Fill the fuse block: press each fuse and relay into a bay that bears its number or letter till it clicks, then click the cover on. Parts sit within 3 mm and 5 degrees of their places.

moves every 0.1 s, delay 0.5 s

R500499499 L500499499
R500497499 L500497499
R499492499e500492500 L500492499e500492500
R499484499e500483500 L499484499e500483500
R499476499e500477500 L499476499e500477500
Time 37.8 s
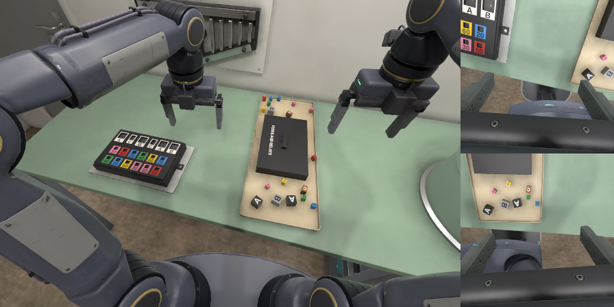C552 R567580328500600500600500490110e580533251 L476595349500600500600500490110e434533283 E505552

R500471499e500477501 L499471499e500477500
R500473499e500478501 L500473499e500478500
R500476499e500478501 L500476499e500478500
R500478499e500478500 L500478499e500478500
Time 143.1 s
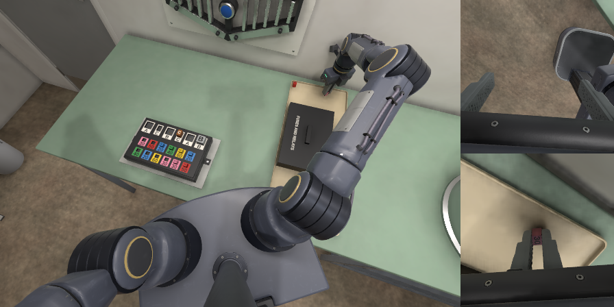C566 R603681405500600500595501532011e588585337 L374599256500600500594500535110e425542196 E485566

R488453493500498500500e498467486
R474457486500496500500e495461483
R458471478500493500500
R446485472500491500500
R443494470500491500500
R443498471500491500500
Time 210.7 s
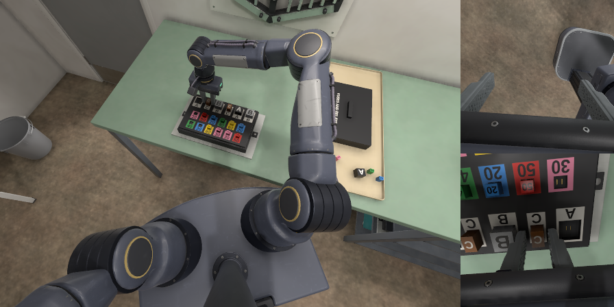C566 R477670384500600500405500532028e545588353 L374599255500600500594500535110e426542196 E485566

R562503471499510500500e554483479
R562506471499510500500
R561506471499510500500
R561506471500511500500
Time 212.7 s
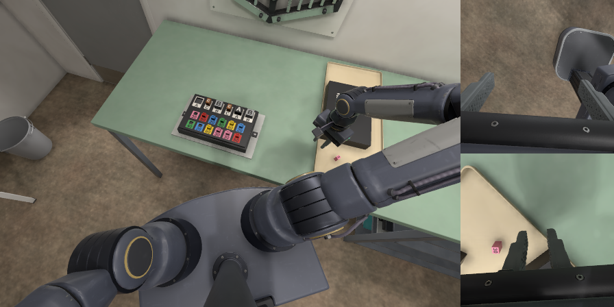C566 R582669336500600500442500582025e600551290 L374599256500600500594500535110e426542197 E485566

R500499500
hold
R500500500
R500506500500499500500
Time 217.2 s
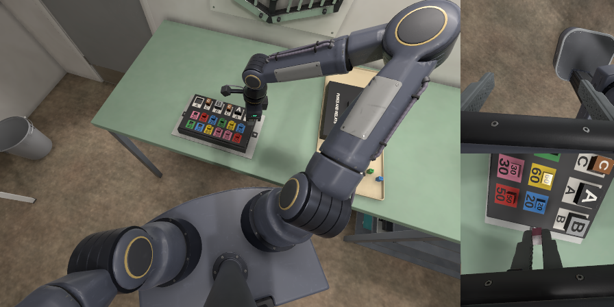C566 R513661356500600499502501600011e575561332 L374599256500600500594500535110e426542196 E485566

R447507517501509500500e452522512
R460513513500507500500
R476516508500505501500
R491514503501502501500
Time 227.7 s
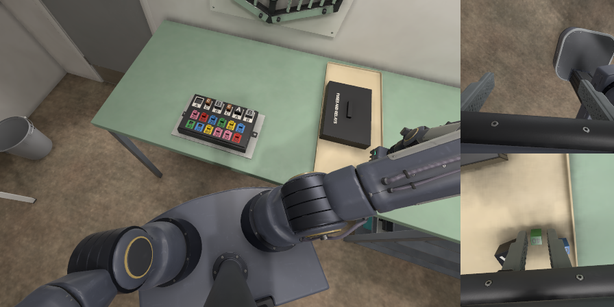C566 R627681315499600500593501462021e604554285 L374599256500600500594500535110e425542197 E485566

R490457503500494500500
R478453506500488500500
R460464511500479500500
R446480515500471500500
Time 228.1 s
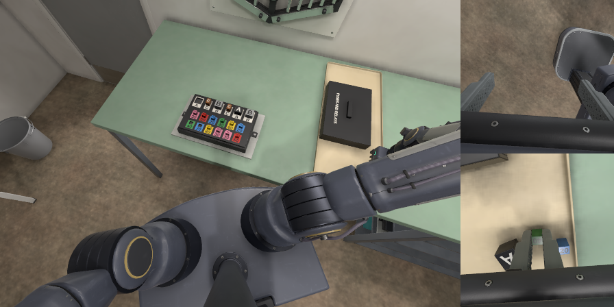C566 R627681315499600500593501462013e604554285 L374599256500600500594500535110e425542197 E485566

R438494517500466500500
R437498518500465501500
R436500518500465501500
R437500517500465500500e498500506
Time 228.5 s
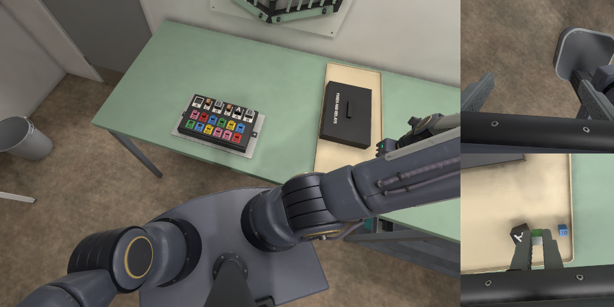C566 R623666316500600500595500470013e593543281 L374599256500600500594500535110e425542197 E485566

R437500517500466500500e503504509
R436500518500466501500
R436500518500465501500
R437500518500465501500
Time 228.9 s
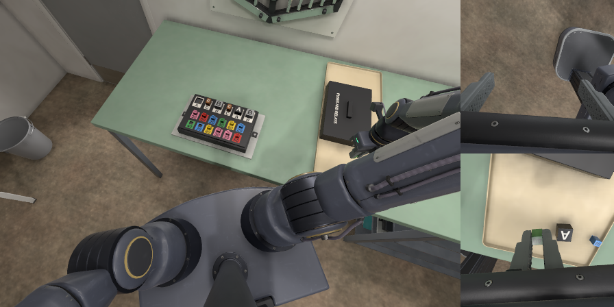C566 R600660323500600500599500514013e584537283 L374599256500600500594500535110e426542197 E485566

R438500517500466500500
R437500518500466500500
R437500518500466501500
R438500518500466501500e495529553
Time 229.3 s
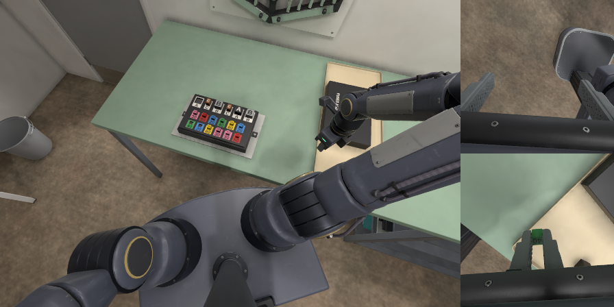C566 R574660330500600500580500560013e584537287 L374599256500600500594500535110e426542197 E485566

R437500517500466501500e487530554
R437500517500466500500e477530554
R437500517500465500500e469529551
R436499518501465501500e463529546
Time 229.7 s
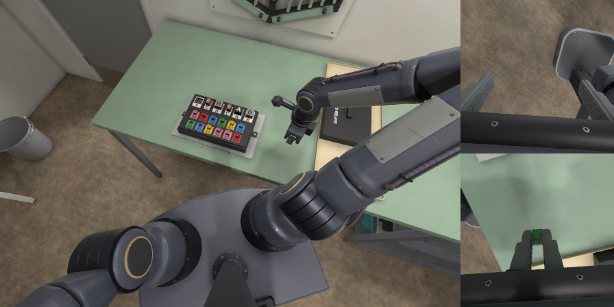C566 R547660337501600499541500591013e587544302 L374599256500600500594500535110e426542197 E485566

R437499517501465501500e459528540
R438499517500466501500e456527535
R438500517500466500500e452527531
R437500517501465500500e449527526
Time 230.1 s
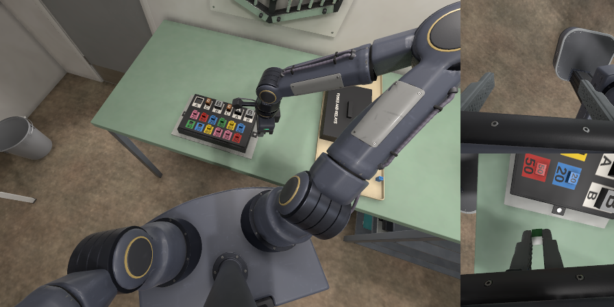C566 R522660344500600499494501600013e581556324 L374599256500600500594500535110e426542197 E485566

R438501516501465501500
R440503516501467501500
R452510513500474501500
R467516510500481501500
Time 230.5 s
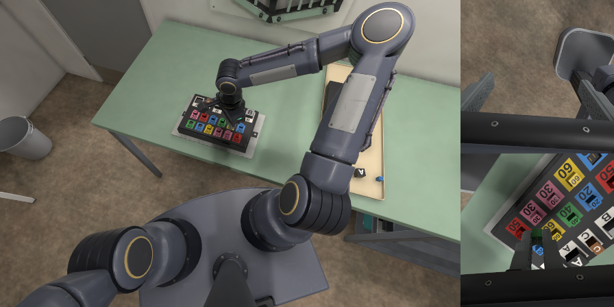C566 R495660352500600499446501584013e565568341 L374599256500600500594500535110e426542197 E485566

R483517506501489501500
R496513502
hold
R502501500500501500500
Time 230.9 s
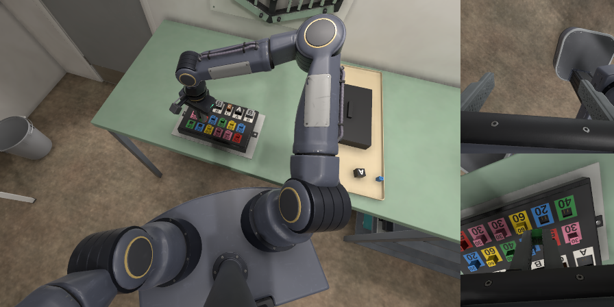C566 R469661359501600499412501548013e543579350 L374599256500600500594500535110e426542196 E485566

R501499500
hold
hold
hold
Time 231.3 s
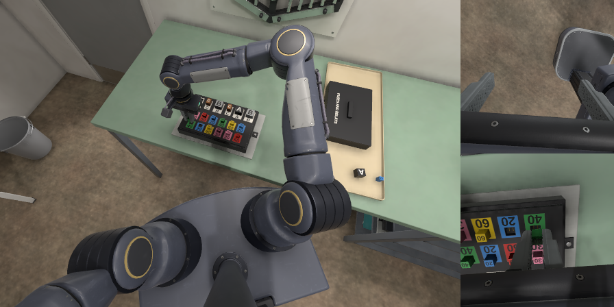C566 R460668361500600500405500532013e534585352 L374599256500600500594500535110e426542196 E485566

R502499499
R503499499
hold
hold
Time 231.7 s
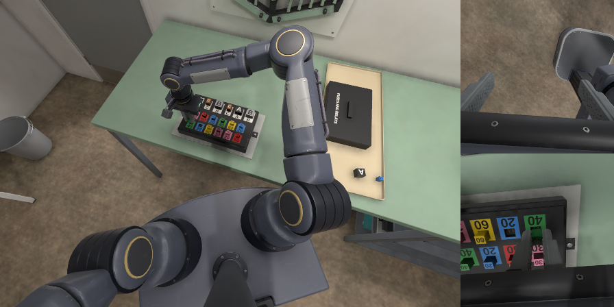C566 R460668361501600500405501532013e534586352 L374599256500600500594500535110e426542196 E485566

hold
R501500500
R501502500
R501503499
R501504499
R501508499e500508502
R501511499
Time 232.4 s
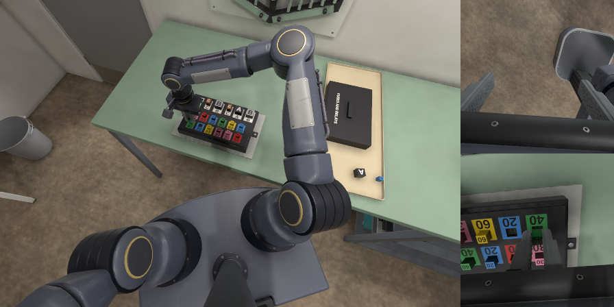C566 R461668361501600500405501532013e534585352 L374599256500600500594500535110e426542196 E485566

R501514500
R501517500
R501515500
R501513500
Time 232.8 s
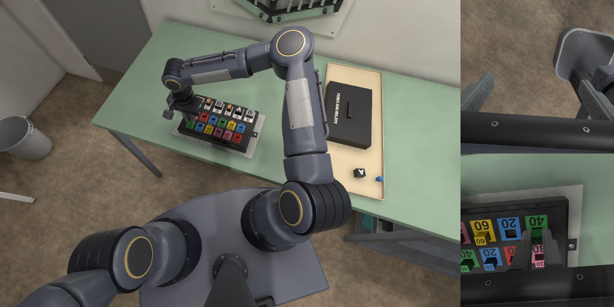C566 R461669361501600500405501532013e534586352 L374599256500600500594500535110e426542196 E485566

R501506500
R501498500
R501497500
hold
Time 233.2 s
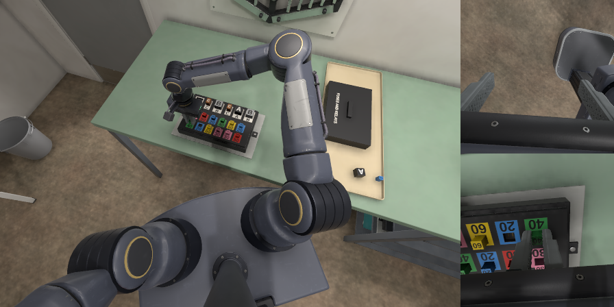C566 R460672362500600500405500532013e533588353 L374599256500600500594500535110e426542197 E485566

hold
hold
R501497500500500500514
hold
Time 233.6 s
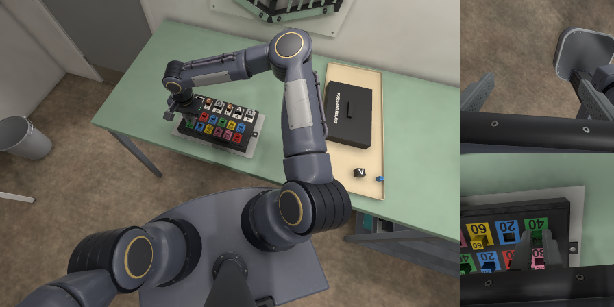C566 R460671361501600500405501532013e534588353 L374599256500600500594500535110e426542196 E485566

hold
hold
R501497498
R501485499
R502473499
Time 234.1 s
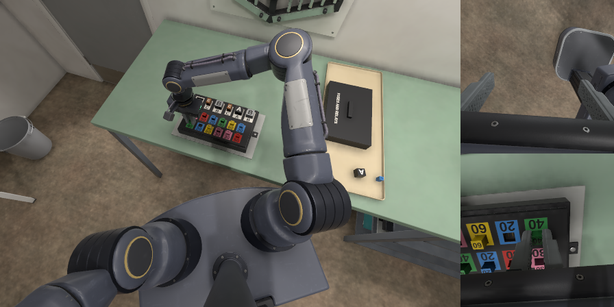C566 R461671361501600499405501532014e534588353 L374599256500600500594500535110e426542196 E485566

R509470497501502500500e512484496
R519475493500504500500
R537485490500509500500
R553493486500514500500
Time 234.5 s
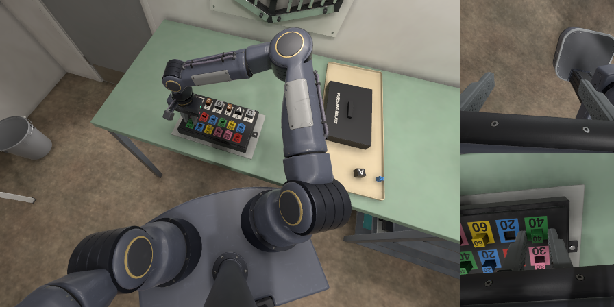C566 R461670361501600499405501532027e534587353 L374599256500600500594500535110e426542196 E485566

R562500482500516500500e555481487
R563503482500516500500e555484483
R562505482499516500500
R562505482499516500500
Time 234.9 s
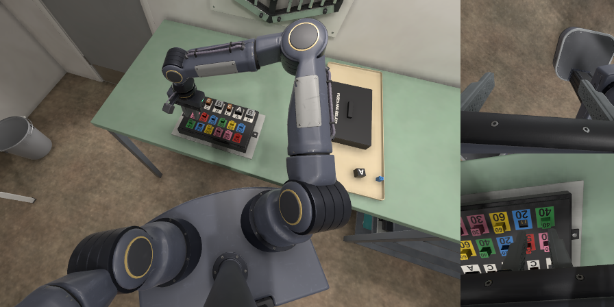C566 R465659360501600500407501536027e539581351 L374599256500600500594500535110e426542196 E485566

R562504481500516500500
R564504481500516500500e546480463
R563504481500516500500e543481459
R562504482499516500500e537481455
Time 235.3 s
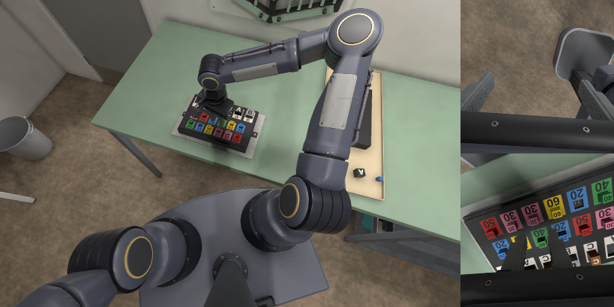C566 R490659353500600500417500556027e559573346 L374599256500600500594500535110e426542196 E485566

R562504481499516499500e530479450
R562504481500516499500e524478448
R561504481500516500500
R563505481500516500500
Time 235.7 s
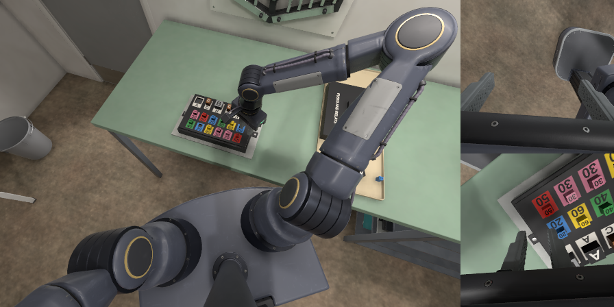C566 R516661346500600500432500574027e579564332 L374599256500600500594500535110e426542197 E485566

R562505480500516500500
R562504480500516499500
R562504479500516499500
R563504480500517499500e498490466
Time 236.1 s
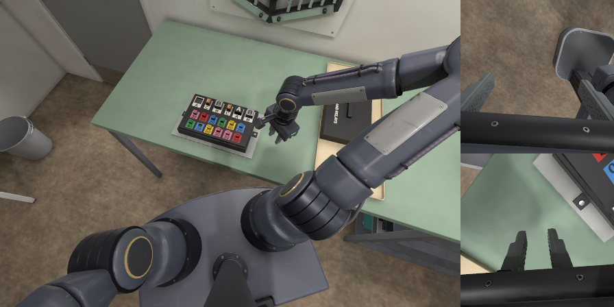C566 R541663338500600500451500587027e593556312 L374599256500600500594500535110e426542197 E485566

R563505479500517500500
R562505479500516500500
R562504478499516499500
R562504479499516499500
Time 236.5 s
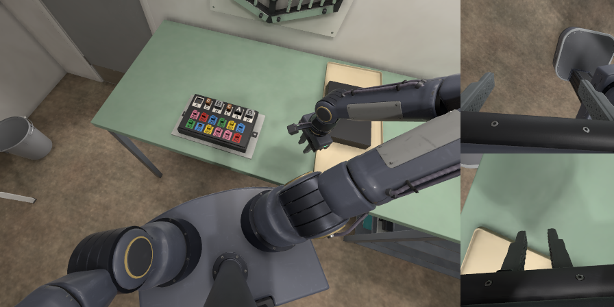C566 R566665330500600500472500596027e595547292 L374599256500600500594500535110e425542197 E485566

R560504479500516500500
R561505478500516500500e509508489
R559506479500516499500e510509495
R557507480500515499500e513512497
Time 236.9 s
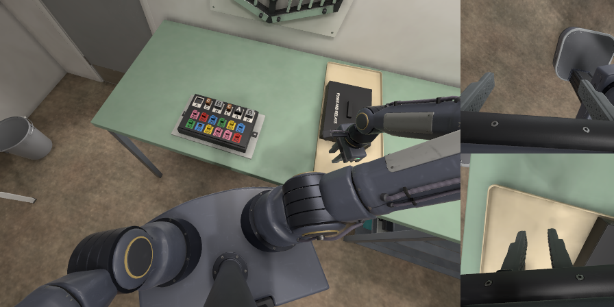C566 R592667322500600500495500600027e594544280 L374599256500600500594500535110e425542197 E485566

R545510483500512500500e514513498
R531511489500508500500
R514507495500504499500
R504502499
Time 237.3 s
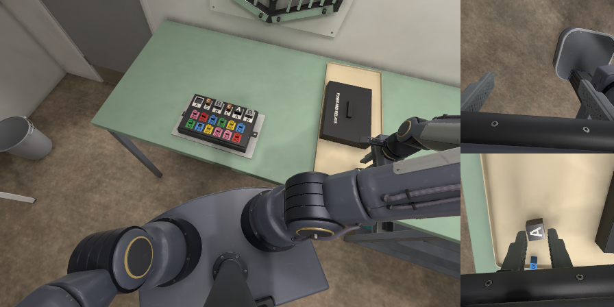C566 R617669313499600500518500598027e598546273 L374599256500600500594500535110e425542197 E485566

hold
hold
hold
hold
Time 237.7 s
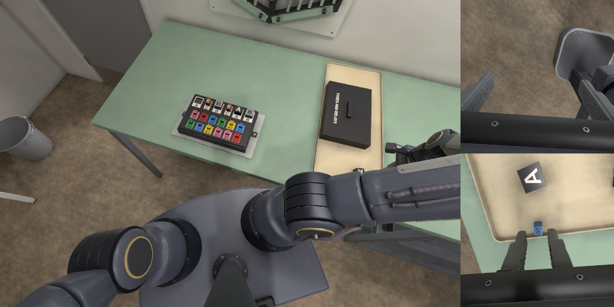C566 R633674307499600500533500594027e603552271 L374599256500600500594500535110e425542197 E485566

R499500501
R498500501
R498500501
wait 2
R499505500500501500500
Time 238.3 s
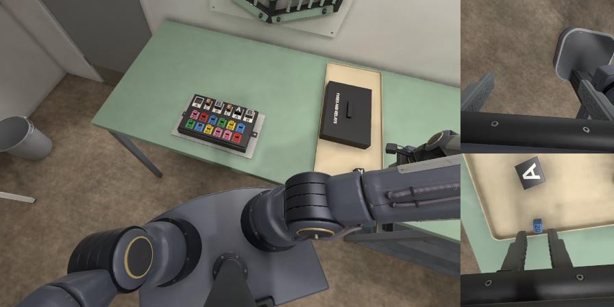C566 R634674307500600500533500594027e604552271 L374599256500600500594500535110e425542197 E485566

R499511500
R500515500
R500515500
R500511500
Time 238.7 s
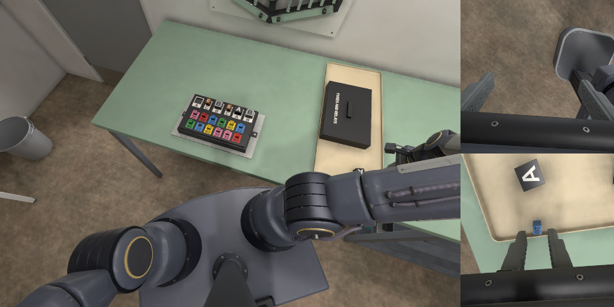C566 R633674307500600500533500594027e604552272 L374599256500600500594500535110e425542197 E485566

R499506500
R500502500
hold
hold
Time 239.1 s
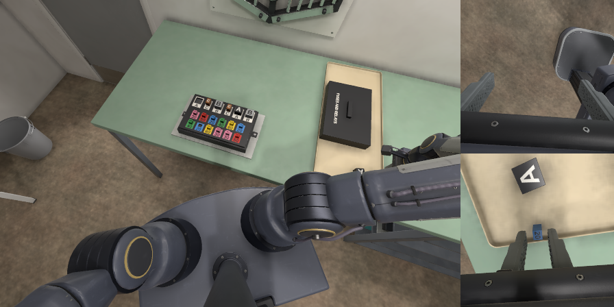C566 R633678307500600500534500594027e606555272 L374599256500600500594500535110e425542197 E485566

hold
R499500500500500500473
hold
hold
hold
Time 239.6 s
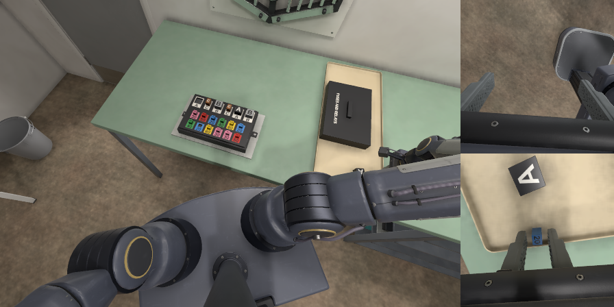C566 R633681307500600500534500594027e608557273 L374599256500600500594500535110e425542197 E485566

hold
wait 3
R500491500
R500477500
R494462502
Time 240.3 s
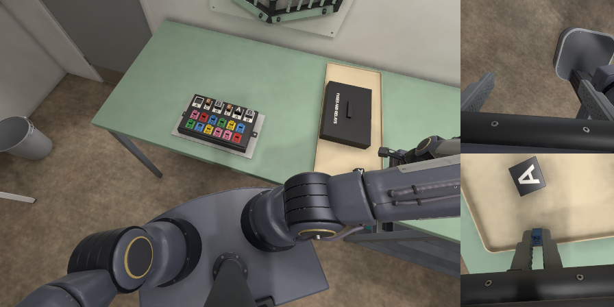C566 R633681307500600500534500594012e608557273 L374599256500600500594500535110e425542197 E485566

R485454505
R470457510e461465510
R454473516
R443488520
R439496521
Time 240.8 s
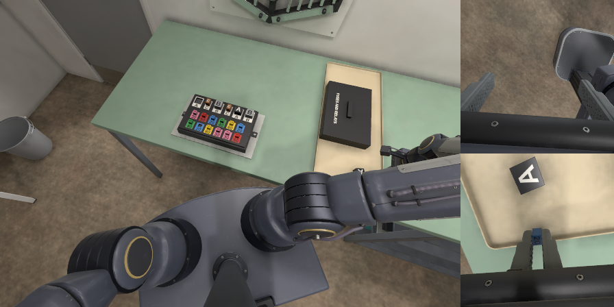C566 R633677307500600500534500594011e605554273 L374599256500600500594500535110e425542197 E485566

R439499521
R439500521
R437501522
R439500521
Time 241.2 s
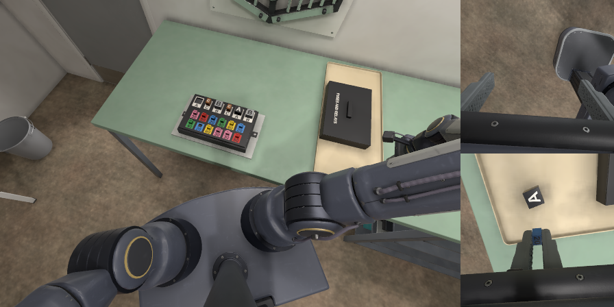C566 R622661312500600500534500594011e591541275 L374599256500600500594500535110e425542197 E485566

R439500520
R439500520
R439501520500500501500e512513525
R437500520
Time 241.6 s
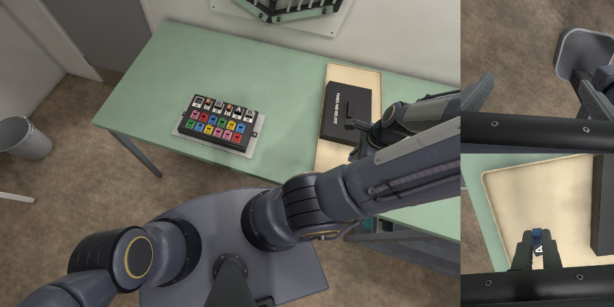C566 R597660320500600500534500594011e583536281 L374599256500600500594500535110e425542197 E485566

R438500519
R439500519500500500500
R437500519
R439500519
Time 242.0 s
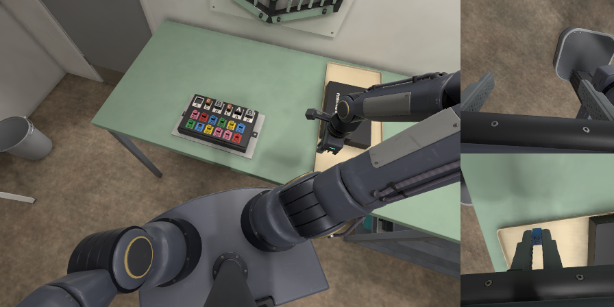C566 R572660329501600500534500594011e583537287 L374599256500600500594500535110e426542197 E485566

R437500519500500501500e480523551
R437500518e474523548
R437499517e467522545
R437499517e461520540
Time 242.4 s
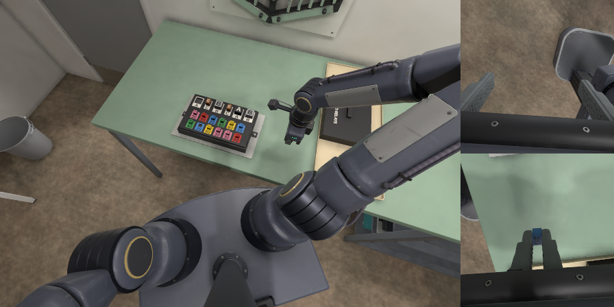C566 R546660337501600499533500594011e585544303 L374599256500600500594500535110e426542197 E485566

R436499517e457520536
R437500517e454520531
R438500517e453520526
R440502517501499500500e451521522
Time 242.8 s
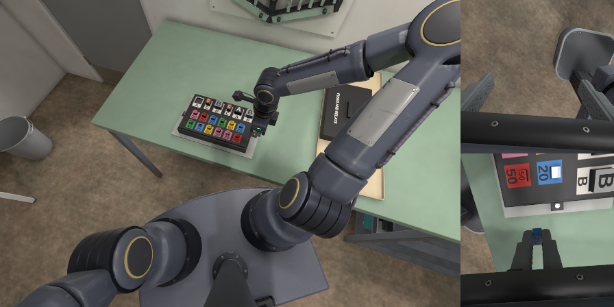C566 R520661344500600499533501594011e577553323 L374599256500600500594500535110e426542197 E485566

R447507514
R458513511
R475516507
R491515503
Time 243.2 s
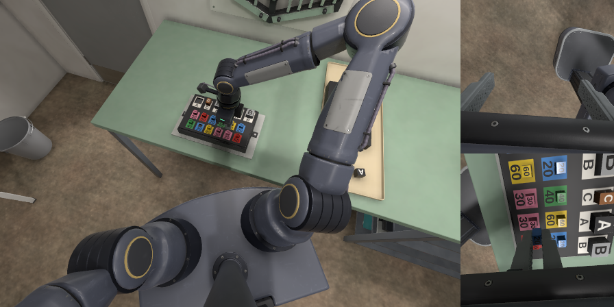C566 R494660352500600499533501594011e559561339 L374599256500600500594500535110e426542196 E485566

R499510500
R501504499500500501500
hold
hold
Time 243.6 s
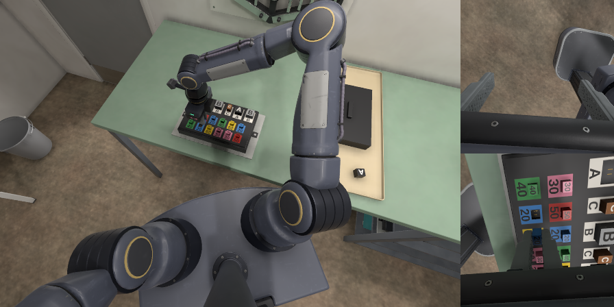C566 R472664358501600499532500595011e541570346 L374599256500600500594500535110e426542196 E485566

hold
hold
R502499499
R503499498
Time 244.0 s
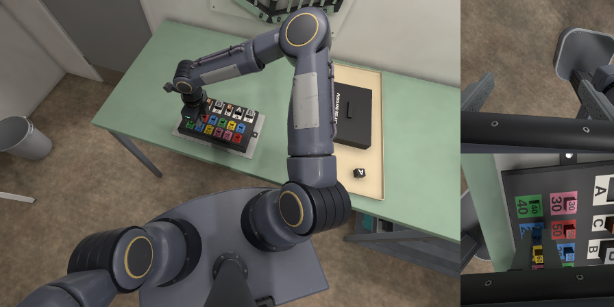C566 R469668358500600500532500595011e537573348 L374599256500600500594500535110e426542196 E485566

hold
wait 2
R501500499
R501501499
R501503499
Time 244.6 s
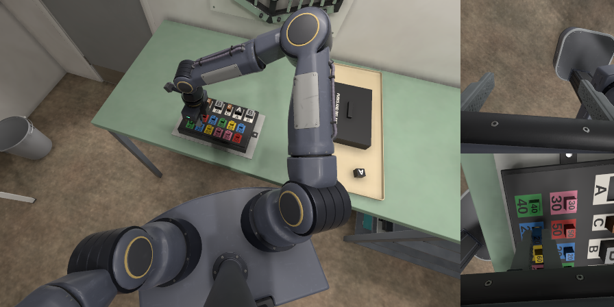C566 R469668358500600499532500595011e538573348 L374599256500600500594500535110e426542197 E485566

R501505499
R501508499
R501511499
R501514499
R501517499
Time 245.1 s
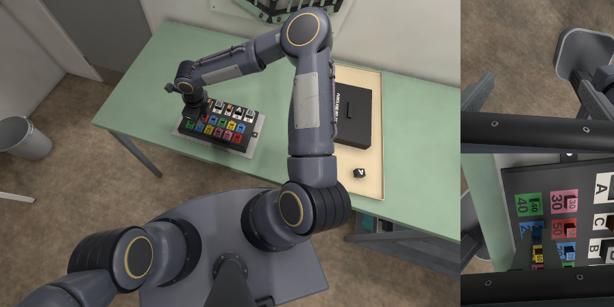C566 R469669358500600499532500595011e538573348 L374599256500600500594500535110e426542197 E485566

R501515499
R501513499
R502506499
R502498499e504501500
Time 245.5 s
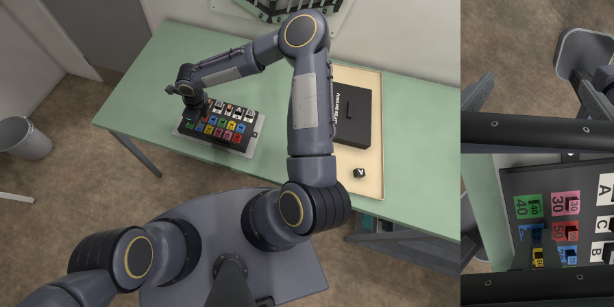C566 R469671359500600500532500595011e537574349 L374599256500600500594500535110e426542197 E485566

R501497499
hold
R501496499
hold
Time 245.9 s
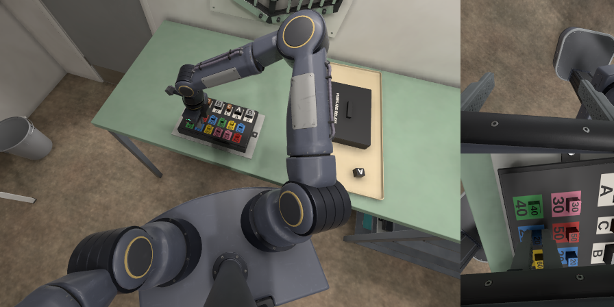C566 R469672359500600500532500595011e536575349 L374599256500600500594500535110e426542197 E485566

R501496499500500500514
hold
hold
hold
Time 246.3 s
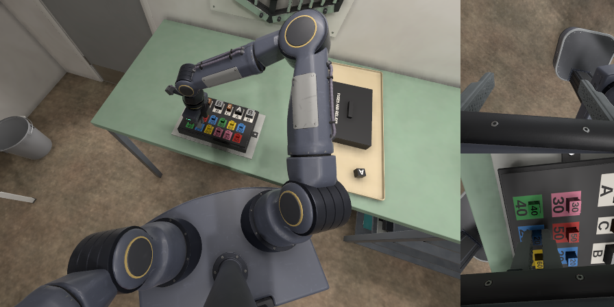C566 R469671358500600500532500595011e537575348 L374599256500600500594500535110e426542196 E485566

R501498500
R501487500
R502474499
R509469496500504500500
R519475494500510500516
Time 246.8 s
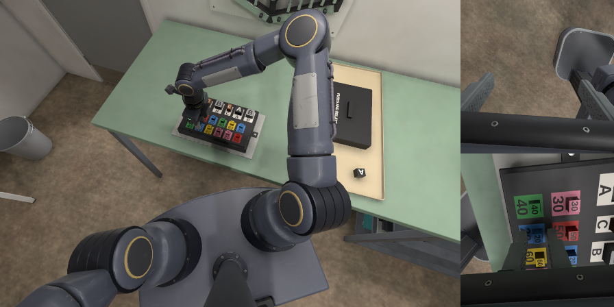C566 R469670358500600500532500595025e537574348 L374599256500600500594500535110e426542196 E485566

R537485490500520500500
R553494486500528500500e540476482
R562501483500533500500e544476477
R563504482500534500500e541476473
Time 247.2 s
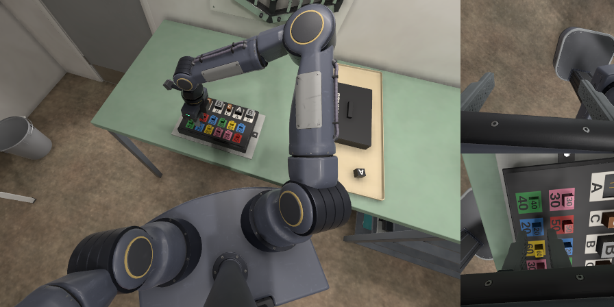C566 R470664358500600500533500594025e539571347 L374599256500600500594500535110e426542196 E485566

R562505482500534500500e537476470
R562505482499535500500
R561505482499534500500
R563505482500535500500
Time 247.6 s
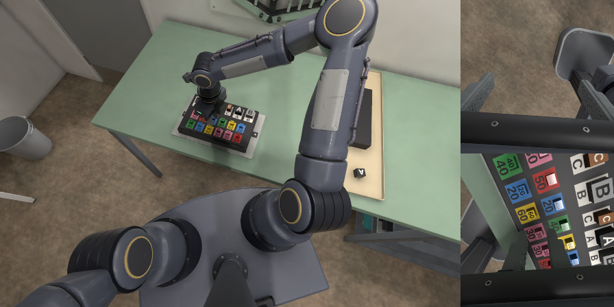C566 R486659354500600500560500580025e550562341 L374599256500600500594500535110e426542197 E485566

R562505482500534500500
R562505481500534500500
R562505481500534500500
R561505482500534499500
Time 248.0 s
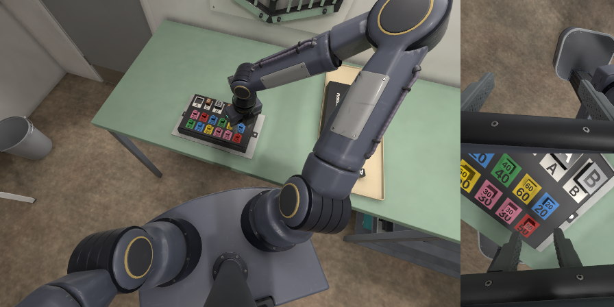C566 R511661347499600500591501541041e566552329 L374599256500600500594500535110e426542197 E485566

R561505481499534499500
R561505481499533500500
R561505480500534500500
R562505480500535499500e509497478
